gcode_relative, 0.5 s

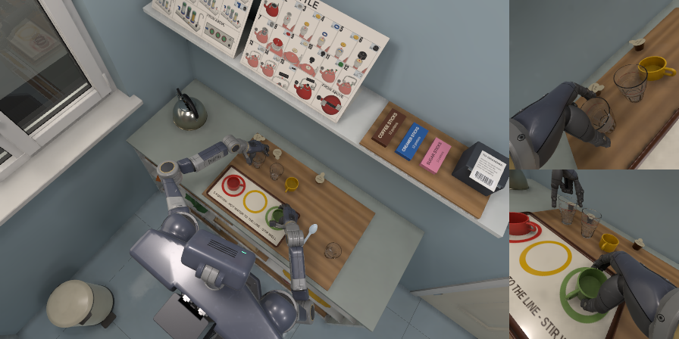R 466 0 862, -4 35 -93, 95 32 8, 60, tips 15 8 124, 24 83 125, 6 83 125, -10 43 56, -22 41 51. L 634 258 909, 3 -19 -98, -94 33 -9, 90, tips 15 6 124, 23 -96 127, 6 -100 126, -10 -41 66, -22 -39 59. Base. Camera -9 -112 2347, 36 22 -91, 61 -79 5

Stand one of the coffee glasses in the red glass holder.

T1 G91 G1 X0.0 Y0.0 Z0.0 A0.0 B0.0 C0.0 S45.4
T2 G91 G1 X0.0 Y0.0 Z0.0 A0.0 B0.0 C0.0 S69.5
T2 M100 (thumb) 0.1 -13.3 -0.3
T2 M100 (index) -0.5 8.7 0.2
T2 M100 (middle) 0.0 13.2 -0.5
